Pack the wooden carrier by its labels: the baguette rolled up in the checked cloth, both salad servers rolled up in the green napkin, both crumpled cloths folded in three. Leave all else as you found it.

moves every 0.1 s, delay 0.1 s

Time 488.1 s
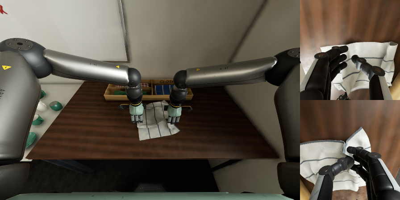C546 R536638339500600500500500400000t500497642i523502644m500513648r477501644e596533311 L484633339500600500501500600019t500518645i523481647m500481648r477481647e421529315 E500546

R500516496 L502502496t500516499m500485499
R499515496i500499500 L502502496
R499515496m500486495 L502502496
R500513497 L502501496t500501500
L502501496
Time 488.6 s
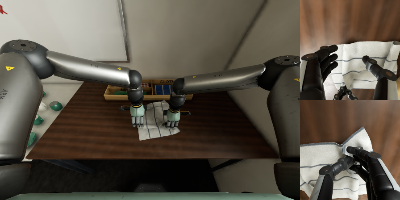C546 R536647337500600500500500400000t500497642i523501644m500513648r477500643e595539312 L485635337500600500501500600059t500539645i523463647m500463647r477463647e422530315 E500546

L502502495
L502502495
L502501496
L502501497
L502502496
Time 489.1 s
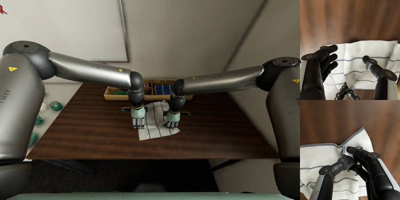C546 R536647337500600500500500400000t500497642i523501644m500513648r477500643e595540313 L486636336500600500501500600059t500539645i523463647m500462647r477463646e422531316 E500546

L502502496
L502501497
hold
hold
hold
L501509500500497500500t500497500i500502500m500503500r500503500
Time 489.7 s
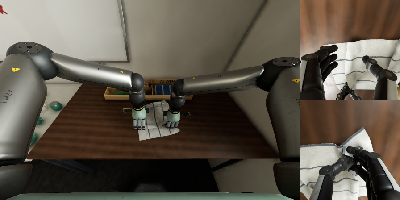C546 R536647337500600500500500400000t500497642i523501644m500513648r477500643e595540313 L487637335500600500501500600059t500539645i523463647m500462647r477463646e423531316 E500546

L503519502500494500500t500496500m500502500r500502500
L504522502500493500500t500499500r500501500
L504519502500493500500t500498500m500502500r500501500
L503515501500493500500t500492499i500505499m500505499r500504500
L501510500501493500500t500498500i500501500m500501500r500501500
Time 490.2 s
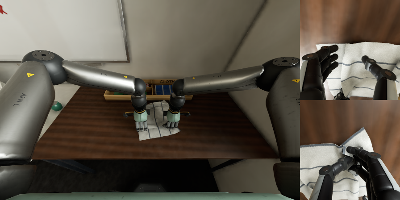C546 R536648337500600500500500400000t500497642i523501644m500513648r477500643e595540312 L489645336500600499491500600055t500537645i523465647m500464647r477464647e426538318 E500546

L500507500t500501500
L500505499t500503500m500499500
L500503499
L500502499t500501500
L500503499i500499500
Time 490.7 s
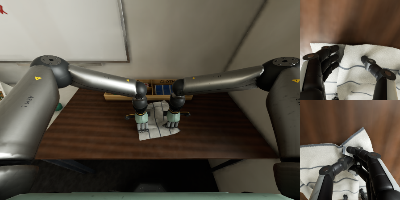C546 R536647337500600500500500400000t500497642i523501644m500513648r477500643e595540313 L489649336500600500485500599052t500536645i523466647m500466647r477466647e427541319 E500546

hold
Li500498500
Lm500499500
hold
Li500498501
Lt500499501i500500501m500501501r500501501
L499502500t500497500i500501500m500501500r500501500
Lt500490499i500505500m500505500r500505500
L499503501t500484497i500508499m500508499r500509499
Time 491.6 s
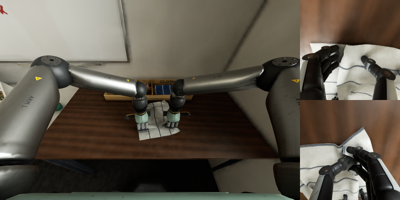C546 R536648337500600500500500400000t500497642i523501644m500513648r477500643e595540313 L489649337500600500485500599051t500535645i523466646m500466646r477466646e427541319 E500546

L499503501t500483496i500509499m500509499r500510499
L499503501t500486496i500510499m500510499r500510499
L499503501t500489497i500509499m500509499r500509499
Lt500494499i500507500m500507500
L498502501m500505500r500505500
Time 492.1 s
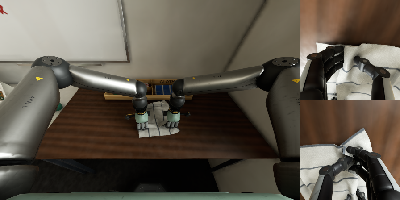C546 R536647337500600500500500400000t500497642i523501644m500513648r477500643e595540313 L489650337500600500485500599021t500516641i523478645m500478645r477478645e427541319 E500546

L498502501t500500502i500503501
L499502502t500502502
Lm500501501r500501501
L499502501t500500501i500501501m500502501r500502501
L498502501t500497499i500503500m500503500r500503500
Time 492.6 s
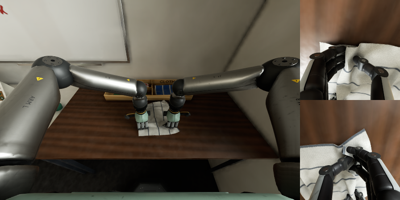C546 R536647337500600500500500400000t500497642i523501644m500513648r477500643e595540313 L489650338500600500485500599017t500516642i523482645m500481645r477481645e427541319 E500546

L498502502t500495499i500504500m500504500r500504500
Lt500491497i500506499m500506499r500506499
L499502501t500491497i500505499r500506499
L499502501t500492497i500505499m500505499r500506499
L499502501t500494498i500504499m500505499r500505499
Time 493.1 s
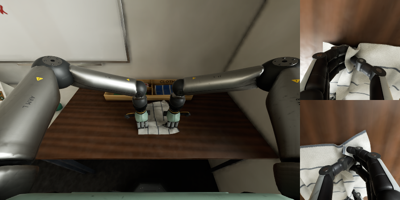C546 R536648337500600500500500400000t500497642i523501644m500513648r477500643e595540313 L489650339500600500485500599004t500509640i523487644m500487645r477487645e427541319 E500546

Lt500495499i500504500
L499501501500500500500t500495499r500503500
Li500503500m500505500r500503500
L499502501t500494498i500503499m500506499r500504499
L499502501i500503499r500504499
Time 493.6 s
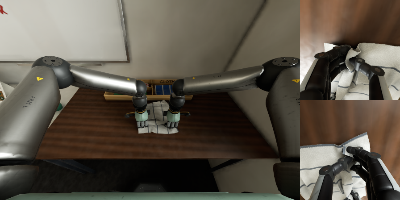C546 R536647337500600500500500400000t500497642i523501644m500513648r477500643e595540313 L489650340500600500485500599002t500507641i523490644m500487645r477490645e427542319 E500546

Li500504499m500507498
L498502501t500493497
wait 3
Lr500503499
hold
hold
R500495500 L498498500
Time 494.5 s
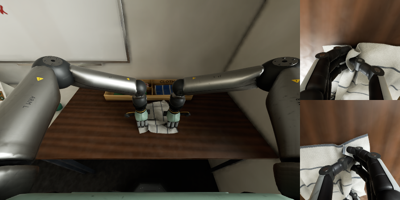C546 R536647337500600500500500400000t500497642i523501644m500513648r477500643e595540313 L489650340500600500485500599002t500507641i523492644m500487645r477492644e427542319 E500546

R500490500 L498493499
R501486500 L498488499e498489498
R501484500 L498484499m500508498e499488498
R501482501501500500500 L499482499501501500500
R501480502502500500500 L500481500502502500500
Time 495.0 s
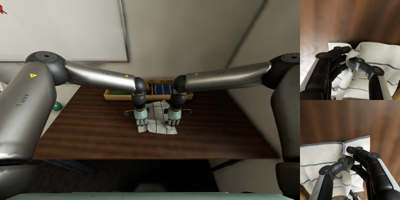C546 R536641338500600500500500400000t500497642i523501644m500513648r477501643e596537311 L488645340500600500485500599002t500507641i523492644m500487646r477492644e427538318 E500546

R501479503 L500480500t500492497
R501478503502500500500 L500478501501502500500r500503500
R501475504502500500500e501484495 L500475502502502500500i500503500
R501473504502500500500 L500474502502502500500m500509497
R501472504 L499473502502502501500t500491496i500504499r500503499
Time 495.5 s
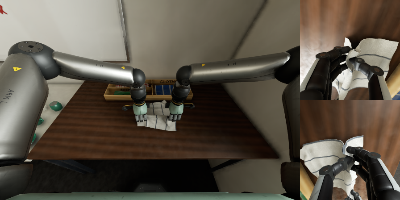C546 R537628340500600504500504400000t500497642i523501644m500513648r477501643e598528308 L488632342500600504489496599002t500507642i523492645m500487646r477493645e424530316 E500546

R501470505502500500500 L499470504502502501500r500503499
R501468506502500500500e498479492 L500468505502502500500
R501466506502500500500e495472490 L500467506502502500500i500504499
R501464507502500500500e494474490 L499465506502502500500m500510497r500503499
R501463507502500500500e496478490 L499464506502502500500e504473489
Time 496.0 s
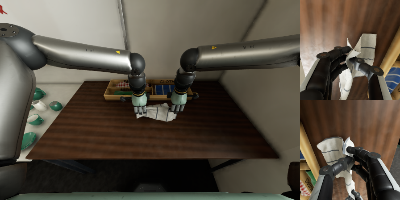C546 R538613344500600507500507400000t500497642i523501644m500513648r477501643e599519304 L488617345500600507493493599002t500507642i523493645m500487646r477493645e423522313 E500546

R501461508502500500500r500499500e493473488 L500461507502502500500e506467485
R502459508e491472487 L500459508502502501500t500490496r500504499e506471486
R502457509502500500500e492477488 L500458508501502500500e506476487
R501456510502500500500e490476486 L499457509501502500500t500490495i500504498e508472483
R501454510502500500500e486472484 L499454510502502500500t500489495m500511496e510471481
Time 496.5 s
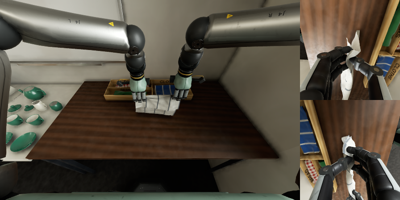C546 R539589350500599511500511401000t500497642i523501644m500513648r477502644e595502295 L488593350500599511497489599002t500507643i523493645m500487647r477494645e426503303 E500546

R501451510502500500500e485474485 L499451510502502500500i500505498
R502449511502500500500e482474484 L499450510502502501500e514475482
R502452511502500499500e479475484 L500452510502502501500e518475480
R501469506e484484490 L500469506e513484486
R500489501 L499490501
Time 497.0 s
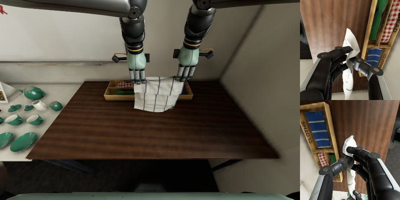C546 R540566355500599514500514401000t500497642i523501644m500513648r477502644e588490287 L489570355500599514500486599002t500507643i523494645m500487647r477494645e431492295 E500546

hold
hold
hold
hold
L499499498
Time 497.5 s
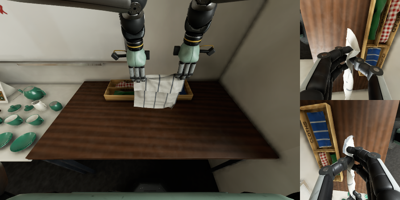C546 R540565355500599514500514401000t500497642i523501644m500513648r477502644e587488286 L488569355500599514500486599002t500507643i523494645m500487647r477494645e433490293 E500546

hold
hold
hold
hold
hold
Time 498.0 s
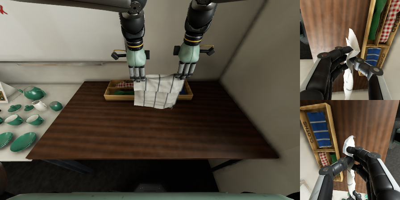C546 R540565355500599514500514401000t500497642i523501644m500513648r477502644e587488286 L488569356500599514500486599002t500507643i523494645m500487647r477494645e433490293 E500546

hold
hold
hold
hold
hold
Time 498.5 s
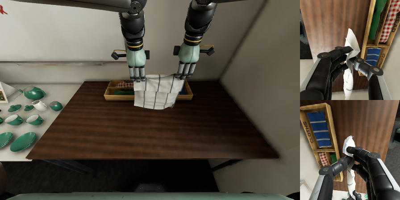C546 R540565355500599514500514401000t500497642i523501644m500513648r477502644e587488286 L488569356500599514500486599002t500507643i523494645m500487647r477494645e433490293 E500546

hold
hold
hold
hold
hold
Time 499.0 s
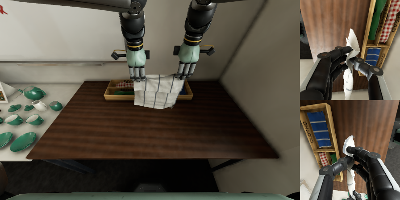C546 R540565355500599514500514401000t500497642i523501644m500513648r477502644e587488286 L488569356500599514500486599002t500507643i523494645m500487647r477494645e433490293 E500546

hold
hold
hold
hold
hold
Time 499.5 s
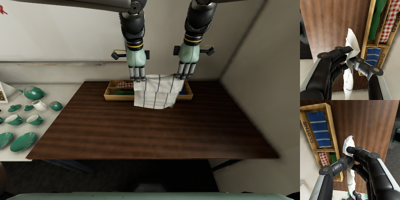C546 R540565355500599514500514401000t500497642i523501644m500513648r477502644e587488286 L488569356500599514500486599002t500507643i523494645m500487647r477494645e433490293 E500546

hold
hold
hold
hold
B505496500
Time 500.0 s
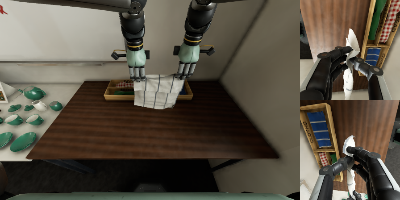C546 R540565355500599514500514401000t500497642i523501644m500513648r477502644e587488286 L488569356500599514500486599002t500507643i523494645m500487647r477494645e433490293 E500546

B514488500
B525477500
B534469500
B541464500
B544462499
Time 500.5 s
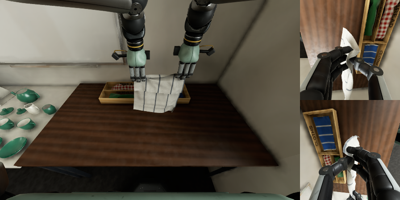C546 R540565356501599514500514401000t500497642i523501644m500513648r477502644e585489285 L489569356500599514500486599002t500507643i523494645m500487647r477494645e432490293 E500546

B542463500
B535468500
B529474500
B518484500
hold
